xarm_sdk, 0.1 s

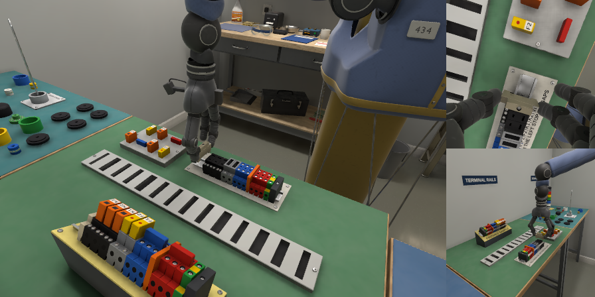R 485 -578 71, 1 0 -100, -100 9 -1, 61, tips 0 -38 178, 15 58 178, -15 34 178. Camera 983 -429 418, -81 -15 -56, -21 98 5
arm.set_servo_cartesian([484.5, -578.0, 70.8, -179.6, -0.1, -94.9])
arm.set_gripper_position(342)
arm.move_thumb(0.0, -37.8, 177.7)
arm.move_index(15.2, 57.9, 178.4)
arm.move_middle(-15.2, 34.1, 177.6)

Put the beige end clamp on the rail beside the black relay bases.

arm.set_servo_cartesian([476.6, -576.2, 48.1, -180.0, -0.1, -94.9])
arm.set_gripper_position(259)
arm.move_thumb(0.0, -32.8, 174.7)
arm.move_index(15.2, 58.2, 178.4)
arm.move_middle(-15.2, 30.1, 178.6)
